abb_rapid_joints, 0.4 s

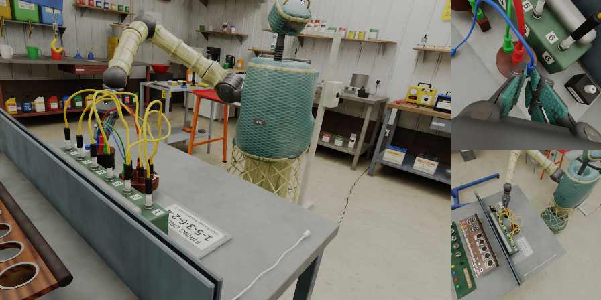R joints 151 55 14 112 -76 -30 17, 761 -411 113, 51 19 -84, 35 -94 0, 10. Torso joints 533. Base. Camera 1484 376 467, -87 -36 -34, -42 90 11
MoveAbsJ [151.3,54.5,14.3,112.2,-76.2,-30.2,16.6], vmax, fine, tool0;
g_MoveTo 9.7;
Set_torso [532.6];
Set_base [0.0,0.0,0.0];

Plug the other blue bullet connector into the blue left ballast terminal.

MoveAbsJ [151.4,54.6,14.2,112.2,-76.2,-30.2,16.6], vmax, fine, tool0;
g_MoveTo 24.7;
Set_base [0.1,0.0,0.0];
